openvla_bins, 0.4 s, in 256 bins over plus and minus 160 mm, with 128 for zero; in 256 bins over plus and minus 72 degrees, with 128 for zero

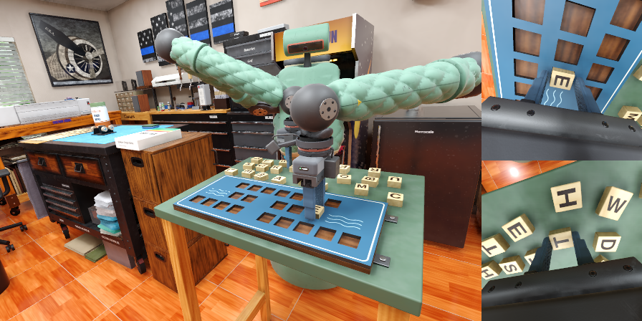R 182 16 805, 9 95 30, 78 12 -61, 35. L 157 99 517, 10 95 30, 58 -30 76, 46. Base. Camera 297, -10 -95 -30

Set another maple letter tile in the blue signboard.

124 112 118 128 131 129 55 130 114 124 128 128 128 107 128 128 128
